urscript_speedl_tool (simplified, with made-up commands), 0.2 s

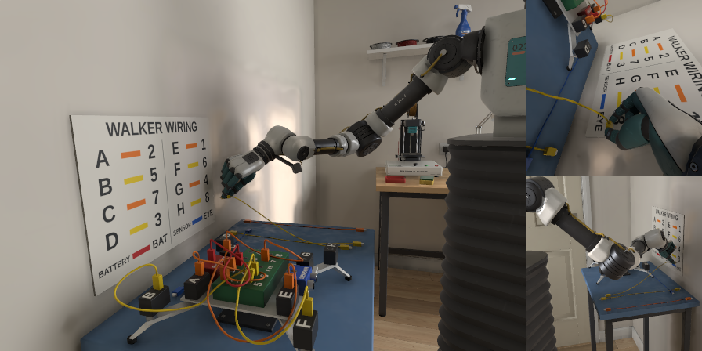R -108 189 852, -60 78 17, -49 -18 -85, 2, tips 15 35 124, 16 59 126, 7 45 64, -10 43 57, -22 41 51. Base. Camera 324, -1 16 99, 100 4 0

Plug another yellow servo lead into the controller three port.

speedl(in_tool([-0.092, 0.083, -0.160, -0.04, 0.27, 0.61]), a=5)
rq_move(254)
set_thumb([0.000, 0.000, 0.000])
set_index([0.000, 0.000, 0.000])
set_middle([0.000, 0.000, 0.000])
set_ring([0.000, 0.000, 0.000])
set_little([0.000, 0.000, 0.000])
set_base([0.000, 0.000, 0.00])
